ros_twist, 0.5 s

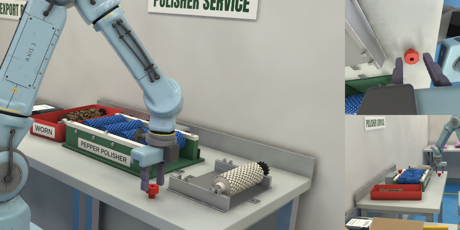R 364 -188 30, 1 0 -100, -100 1 -1, 41. Camera -361 -811 404, 75 62 -22, 65 -76 7

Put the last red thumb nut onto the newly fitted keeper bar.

twist: {linear: {x: -0.005, y: 0.000, z: -0.022}, angular: {x: 0.00, y: 0.00, z: -0.01}}
gripper: {position: 0.041}
